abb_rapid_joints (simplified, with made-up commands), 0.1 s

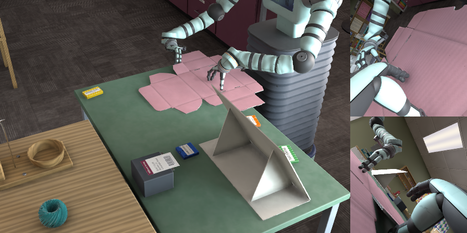R joints 33 22 -8 49 142 -84 -87, 541 -147 842, 32 71 -63, 10 63 77, 65, tips 12 0 105, 18 78 105, 3 78 105. L joints 46 38 -57 91 90 -60 -29, 449 59 817, 13 0 -99, 0 100 0, 81, tips 13 8 104, 18 -87 105, 3 -87 105. Torso joints 290. Base. Camera 1421 1503 1901, -37 -71 -59, -88 47 0
T_ROB_R: MoveAbsJ [32.7,21.6,-8.2,49.4,142.1,-83.9,-86.9], v10, fine, tool0;
T_ROB_R: g_MoveTo 65.3;
T_ROB_R: Set_thumb [12.4,-0.1,104.7];
T_ROB_R: Set_index [17.7,77.8,105.2];
T_ROB_R: Set_middle [3.5,77.8,105.1];
T_ROB_L: MoveAbsJ [45.6,37.7,-56.8,91.5,89.8,-60.4,-28.6], v10, fine, tool0;
T_ROB_L: g_MoveTo 80.6;
T_ROB_L: Set_thumb [12.9,7.9,104.1];
T_ROB_L: Set_index [17.6,-86.8,105.0];
T_ROB_L: Set_middle [3.2,-86.6,104.9];
Set_torso [289.9];
Set_base [0.0,0.0,0.0];

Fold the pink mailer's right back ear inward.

T_ROB_R: MoveAbsJ [32.9,21.4,-8.2,48.7,142.3,-84.2,-87.1], v30, fine, tool0;
T_ROB_R: g_MoveTo 68.1;
T_ROB_R: Set_thumb [13.3,-3.1,103.8];
T_ROB_R: Set_index [17.7,78.0,105.1];
T_ROB_R: Set_middle [3.5,78.0,105.1];
T_ROB_L: MoveAbsJ [45.0,36.9,-57.0,90.0,89.2,-59.6,-30.0], v80, fine, tool0;
T_ROB_L: Set_thumb [13.2,8.6,104.2];
T_ROB_L: Set_index [17.8,-86.3,105.7];
T_ROB_L: Set_middle [3.4,-86.6,105.4];
Set_base [-0.2,-0.1,0.0];
